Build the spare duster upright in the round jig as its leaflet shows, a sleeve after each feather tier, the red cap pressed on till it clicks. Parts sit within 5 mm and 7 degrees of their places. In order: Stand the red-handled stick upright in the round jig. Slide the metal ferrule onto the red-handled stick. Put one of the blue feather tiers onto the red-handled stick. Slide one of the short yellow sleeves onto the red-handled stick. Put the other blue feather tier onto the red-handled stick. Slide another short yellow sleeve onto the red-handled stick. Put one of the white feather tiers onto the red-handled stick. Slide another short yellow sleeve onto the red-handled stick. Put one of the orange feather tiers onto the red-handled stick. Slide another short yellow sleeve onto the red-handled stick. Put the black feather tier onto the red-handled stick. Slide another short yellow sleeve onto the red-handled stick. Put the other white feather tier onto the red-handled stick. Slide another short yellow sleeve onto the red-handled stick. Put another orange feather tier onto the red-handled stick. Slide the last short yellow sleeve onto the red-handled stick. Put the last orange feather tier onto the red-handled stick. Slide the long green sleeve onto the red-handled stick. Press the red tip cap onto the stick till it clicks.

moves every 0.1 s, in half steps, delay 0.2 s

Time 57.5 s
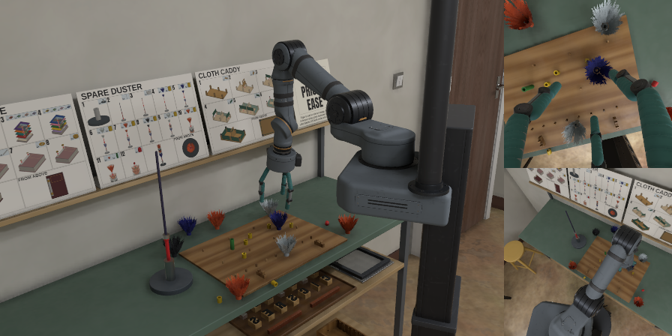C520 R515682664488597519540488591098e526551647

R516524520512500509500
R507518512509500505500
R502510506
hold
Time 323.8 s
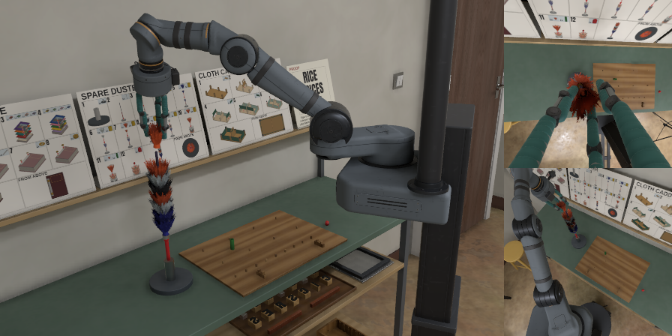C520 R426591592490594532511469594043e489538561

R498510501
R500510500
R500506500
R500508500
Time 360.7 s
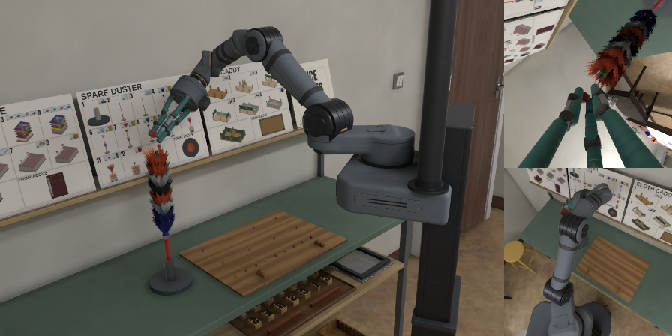C520 R426595595448558437537582544018e505536602

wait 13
R500502500
R500506500
R500510500
R500510500501500502500
R500510500
R500510500503500500500
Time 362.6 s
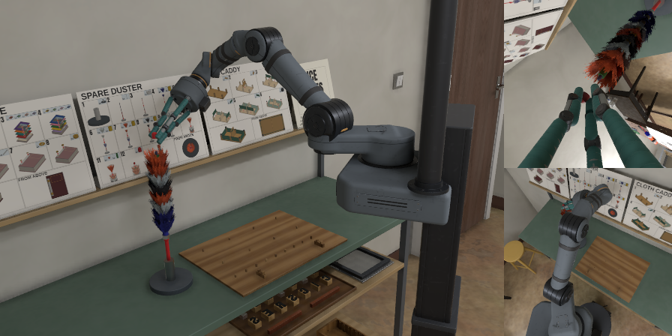C520 R426597595448558437537582545018e505536603

R498510501503500500500
R498510501
R500510500501500502500
R500510500
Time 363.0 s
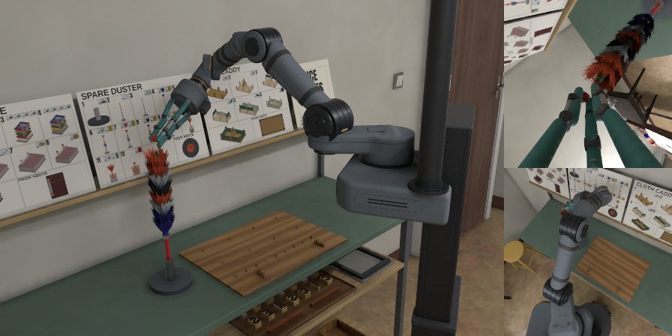C520 R425599595447558438536581546018e504537602

R500510500
R499510498
R500510500
R500510500
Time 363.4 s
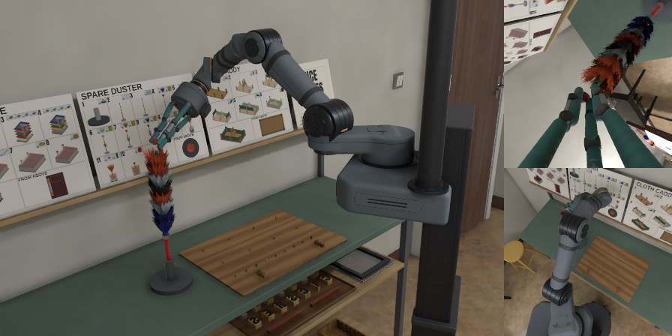C520 R425601595447558438535581546018e504537603

R500510500
R500510500
R500510500
R500510500
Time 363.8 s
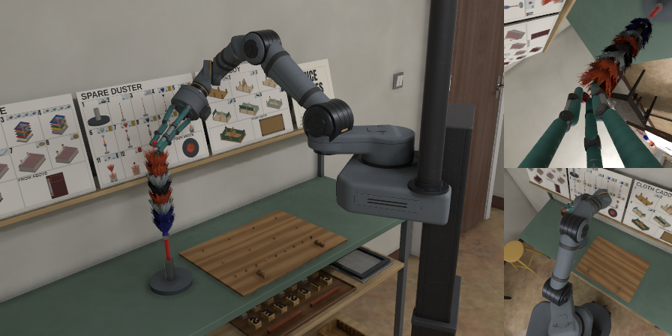C520 R425603595447558438536581546018e503538603

R500510500
R500508500
hold
R500504500
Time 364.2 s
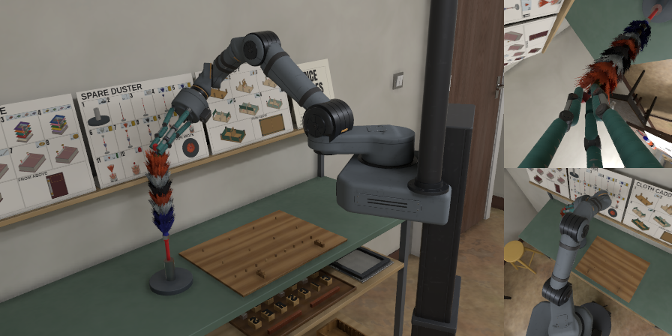C520 R425605595447558438535581546018e503539603

R500506500
R500506500
R500500500
hold
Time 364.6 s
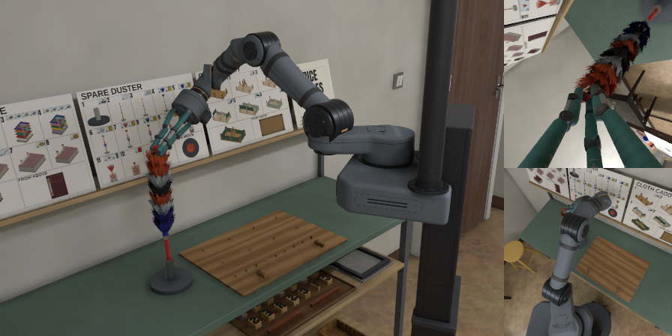C520 R425606595447558438535581546018e503539603

hold
hold
hold
hold
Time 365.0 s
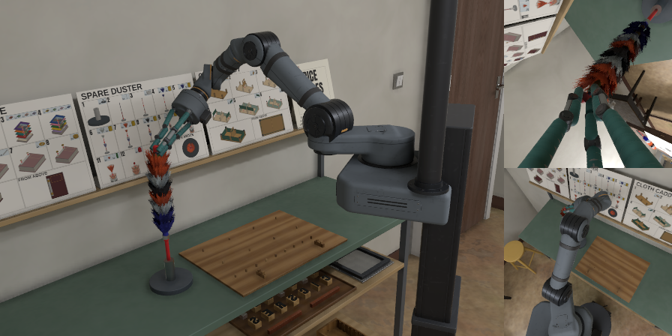C520 R425606595447558438536581546018e503539603

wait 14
R500498500
R502496499
R501496494
R501498492
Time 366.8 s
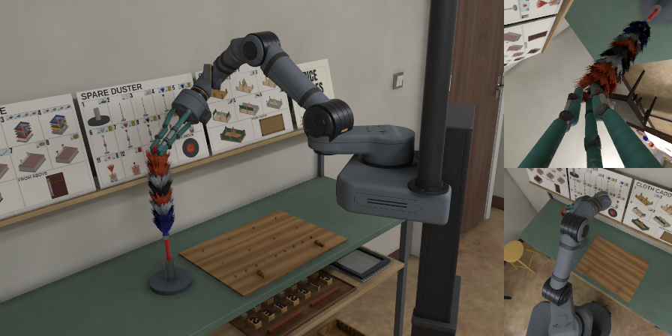C520 R425605595447558438536581546018e503539603

hold
R500500497
hold
hold
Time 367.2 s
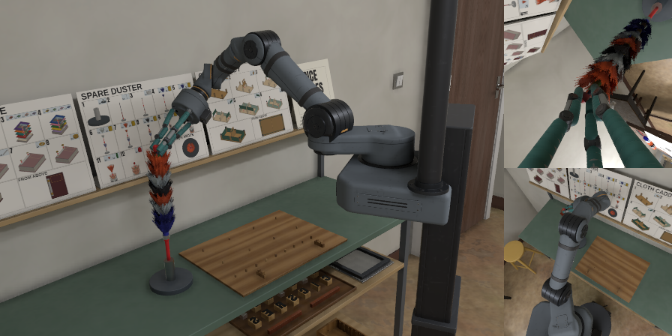C520 R426605594447558438536581546018e503538602

hold
R500500500
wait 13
R503500500
R503502500
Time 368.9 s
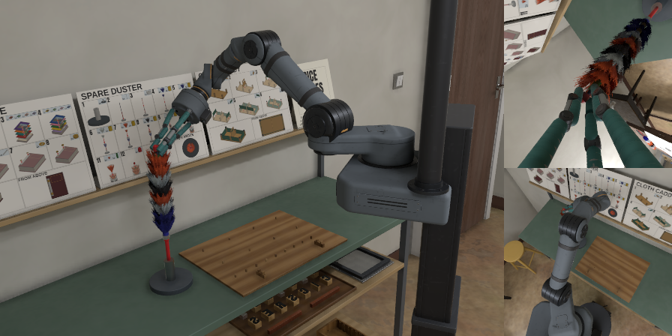C520 R426605594447558438536581546018e503538602

hold
R502502499
R500504500
R500504500
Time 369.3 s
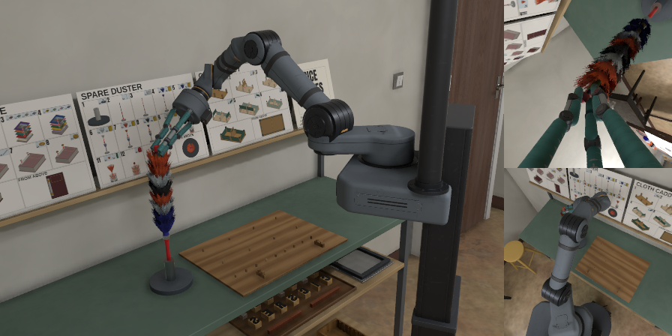C520 R426605594447558438536581546018e504538602

R500504500
R500506500
R499506498
R500506500
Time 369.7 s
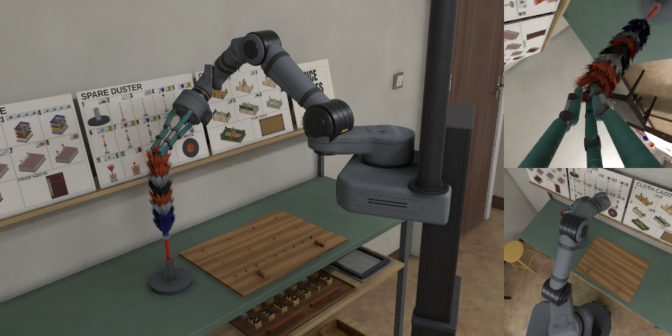C520 R426606594447558438536581546018e503538602

R500506500
R500506500
R500506500
hold
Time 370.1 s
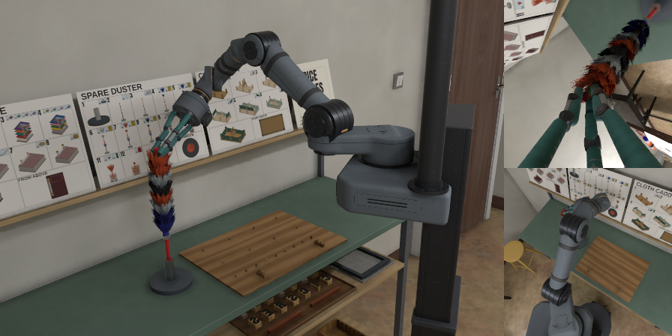C520 R426607594447558438536581546018e503539602

hold
R500502500502500499500
hold
hold
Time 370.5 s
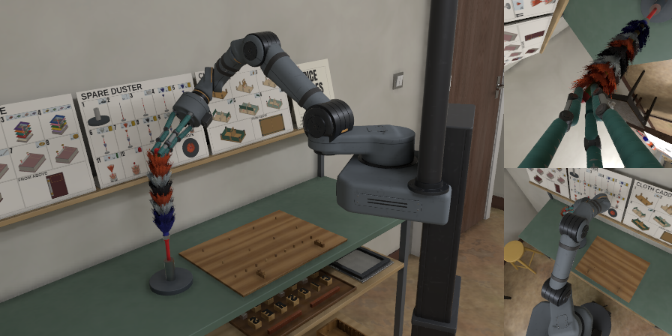C520 R426608594447558438535581546018e503539602

hold
hold
hold
hold
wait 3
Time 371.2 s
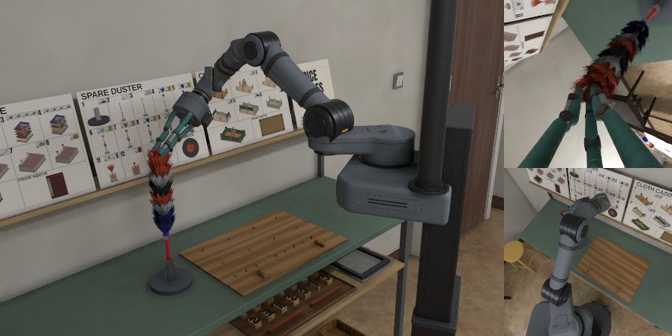C520 R426608594447559439536581547018e503539602

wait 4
R498504501
R497506502
R497506502
R498508501
R498510501
R498512501
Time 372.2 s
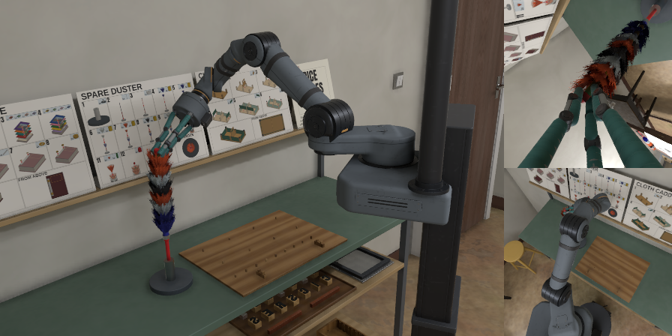C520 R426608594447558438535581546018e503539603

R498514501
R500514500
R499516498
R497518500
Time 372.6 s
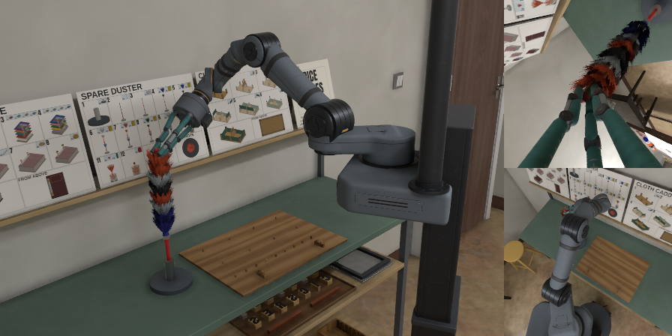C520 R426608594446558438535582546018e503540603

R496502501500500500500
R497502500502500499500
hold
hold
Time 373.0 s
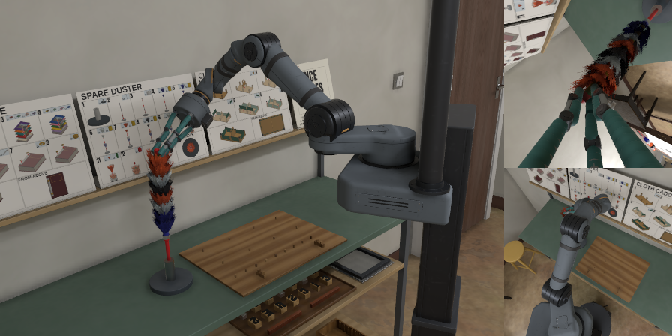C520 R426608595446557439535582546018e503539603

hold
hold
hold
hold
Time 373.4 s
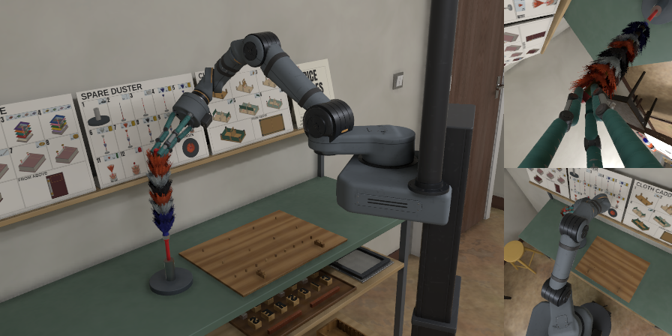C520 R426608594446558439535581547018e503539603

hold
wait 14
R500502500500500497500
R500498500
R500494500
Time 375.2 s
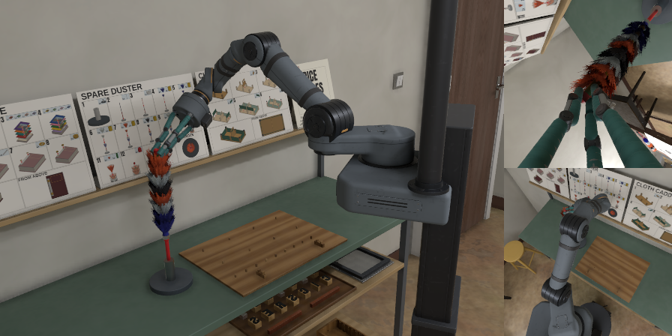C520 R426608594446558439535581547018e503539603

R500492500
hold
hold
R500498500
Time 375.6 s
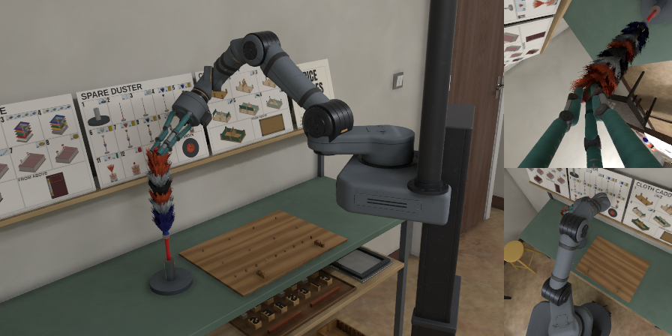C520 R426607594447559439536581547018e503538602

hold
hold
hold
R502498499
hold
R502498499
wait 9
R502502499
R502504499
R500506500
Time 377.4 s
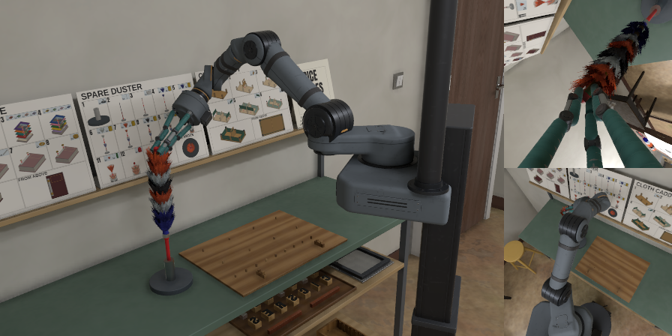C520 R426607594447559439536581547018e503538602

R500506500499500498518
hold
hold
hold
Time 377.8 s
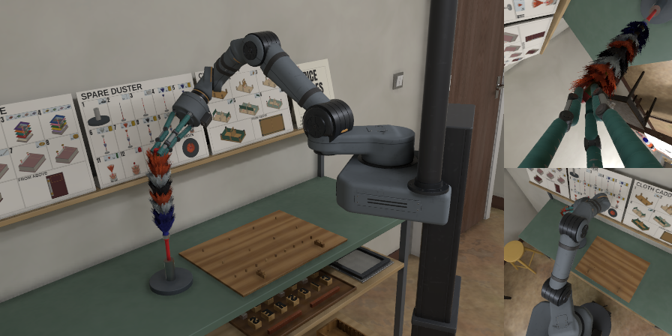C520 R426608594447559439536581546020e503539602

hold
hold
R501502502
R506496508
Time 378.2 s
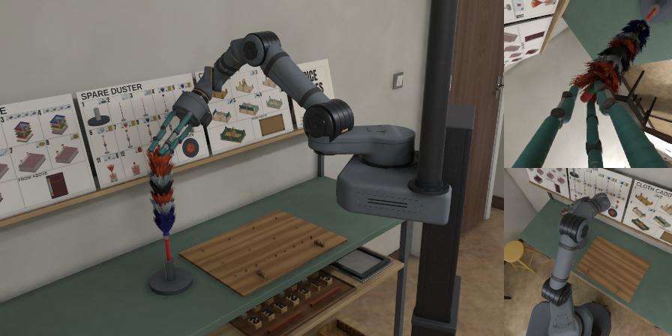C520 R426608594447559439536581546036e503539602

R514486517
R529470533
R541456549
R547448557
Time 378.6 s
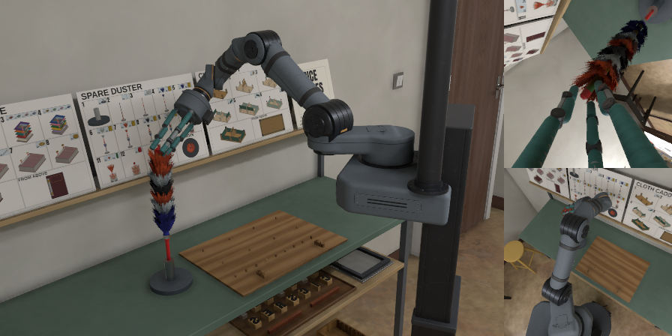C520 R429605597447559439536581546036e505537604

R549444558
R544450552
R536458543
R525470529
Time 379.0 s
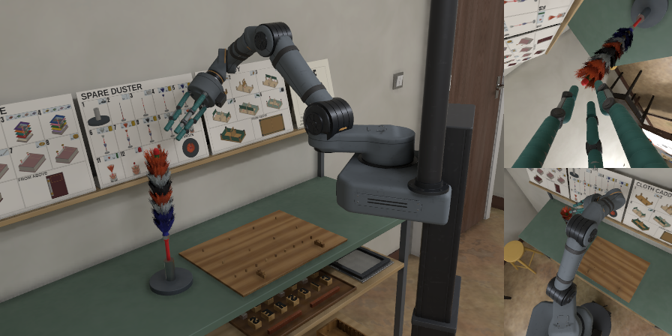C520 R439594610447559439536581546036e513533610

R515484516
R505494506
hold
R500500500
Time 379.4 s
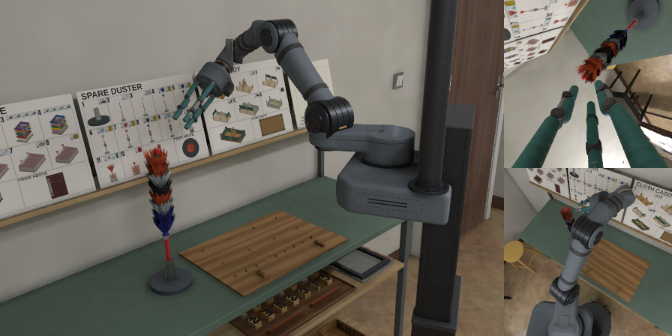C520 R443589614447559439536581546036e516532613

hold
hold
hold
hold
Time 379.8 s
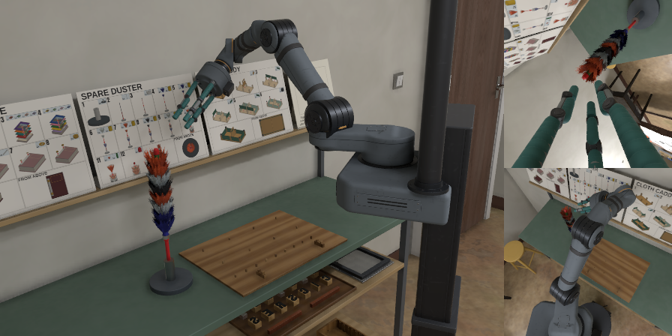C520 R443589614447559439536581546036e516532613

hold
hold
hold
hold
